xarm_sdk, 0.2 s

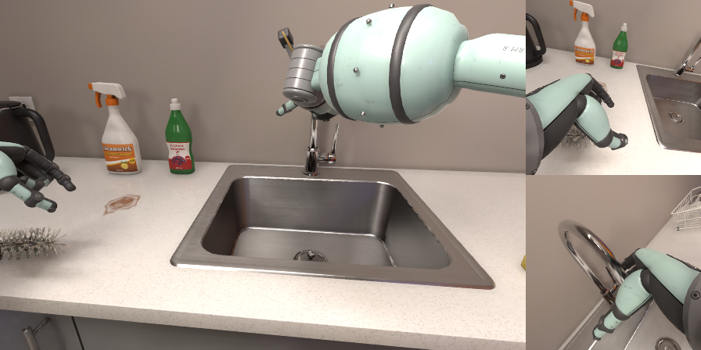R 783 -16 1137, 77 39 -50, 46 -89 1, 70, tips 15 -12 123, 16 103 124, 6 42 73, -10 41 66. L 505 370 1048, 20 -64 -74, -95 -32 1, 36, tips 15 -11 124, 15 -82 125, 6 -43 74, -10 -40 66. Camera 137 10 1243, 92 10 -38, 11 -99 0
right.set_servo_cartesian([782.6, -16.0, 1137.5, 179.2, -60.2, 27.8])
right.set_gripper_position(618)
right.move_thumb(15.1, -12.3, 123.0)
right.move_index(15.7, 102.9, 124.3)
right.move_middle(6.0, 42.2, 72.9)
right.move_ring(-9.9, 40.6, 65.5)
left.set_servo_cartesian([504.6, 370.1, 1047.9, 178.9, -42.1, -70.8])
left.set_gripper_position(321)
left.move_thumb(15.3, -11.4, 124.2)
left.move_index(14.9, -81.9, 125.5)
left.move_middle(6.2, -43.4, 74.4)
left.move_ring(-10.0, -40.1, 66.0)

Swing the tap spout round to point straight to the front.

right.set_servo_cartesian([785.9, -10.2, 1136.6, 179.0, -60.1, 28.2])
right.set_gripper_position(612)
right.move_thumb(15.2, -11.7, 123.2)
right.move_index(16.2, 101.0, 124.8)
right.move_middle(5.5, 44.1, 74.8)
right.move_ring(-9.9, 40.5, 65.6)
left.set_servo_cartesian([506.0, 369.6, 1047.4, 178.8, -42.0, -70.7])
left.move_thumb(15.3, -11.5, 124.3)
left.move_index(14.9, -81.7, 125.5)
left.move_middle(6.3, -43.5, 73.8)
left.move_ring(-10.0, -40.4, 65.2)
